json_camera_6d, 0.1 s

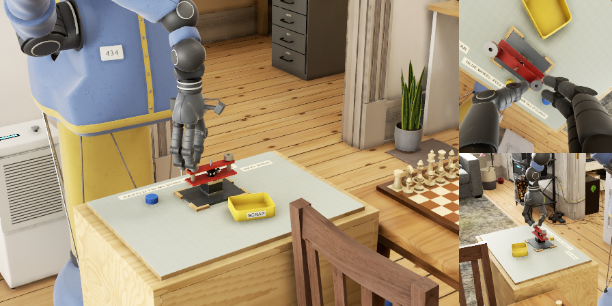R -91 16 1862, 1 91 41, -36 38 -85, 25, tips 0 -25 176, 15 23 178, -15 23 178. Camera 894, -1 -91 -41
{"arm": {"position": [-0.091, 0.016, 1.862], "rotation": [0.935, 0.136, -0.329, -0.355, 0.383, -0.853], "gripper": 0.025, "thumb": [0.000, -0.025, 0.176], "index": [0.015, 0.023, 0.178], "middle": [-0.015, 0.023, 0.178]}}

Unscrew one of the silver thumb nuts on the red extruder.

{"arm": {"position": [-0.089, 0.016, 1.862], "rotation": [0.697, 0.285, -0.658, -0.717, 0.284, -0.636], "gripper": 0.025, "thumb": [0.000, -0.024, 0.177], "index": [0.015, 0.023, 0.178], "middle": [-0.015, 0.023, 0.177]}}
